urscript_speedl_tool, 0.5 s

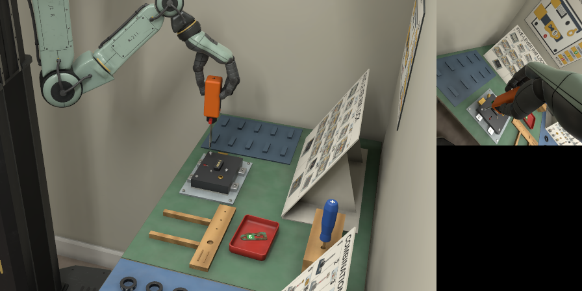R 15 663 1388, -1 99 -12, 100 1 -4, 35, tips 20 28 149, 28 82 150, 5 82 150, -17 79 145. Base. Camera 899, 2 52 86, 100 -4 0

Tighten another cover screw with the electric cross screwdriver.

speedl(in_tool([0.010, -0.001, 0.044, -0.03, 0.01, 0.01]), a=5)
rq_move(212)
set_thumb([0.000, 0.000, 0.000])
set_index([-0.001, 0.005, 0.001])
set_middle([0.000, 0.000, 0.000])
set_ring([-0.001, -0.002, -0.002])
set_base([0.000, 0.000, 0.000])
